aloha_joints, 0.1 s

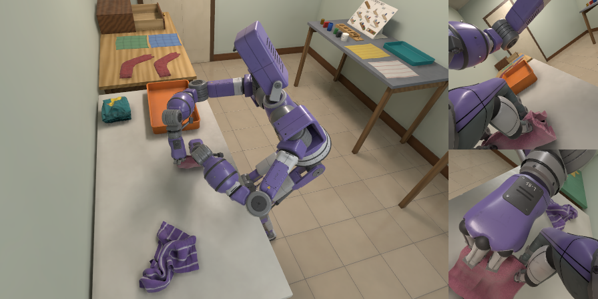R joints 111 22 -75 85 89 -81 -30, 526 -2 99, 0 -27 -96, 0 96 -27, 4, tips 15 31 126, 21 51 126, 2 49 125, -13 47 122. L joints 85 39 -55 112 92 -61 -32, 442 -15 99, 0 -28 -96, 0 96 -28, 4, tips 16 -31 125, 22 -50 125, 7 -51 127, -13 -48 122. Torso joints 343. Base. Camera 619 855 1034, -23 -66 -71, -96 28 5
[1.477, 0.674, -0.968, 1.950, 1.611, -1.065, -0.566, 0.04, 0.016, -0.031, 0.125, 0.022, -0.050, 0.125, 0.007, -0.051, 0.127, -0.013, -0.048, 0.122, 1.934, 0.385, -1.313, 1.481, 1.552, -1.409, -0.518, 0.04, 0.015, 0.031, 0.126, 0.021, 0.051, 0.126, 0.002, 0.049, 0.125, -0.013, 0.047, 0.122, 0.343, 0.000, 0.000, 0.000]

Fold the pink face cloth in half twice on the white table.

[1.420, 0.727, -0.934, 1.951, 1.669, -1.039, -0.657, 0.00, 0.019, -0.068, 0.108, 0.018, -0.027, 0.114, 0.005, -0.038, 0.119, -0.013, -0.047, 0.122, 1.944, 0.319, -1.340, 1.437, 1.519, -1.422, -0.491, 0.00, 0.019, 0.071, 0.108, 0.019, 0.028, 0.115, 0.005, 0.039, 0.120, -0.013, 0.047, 0.122, 0.343, 0.000, 0.000, 0.000]
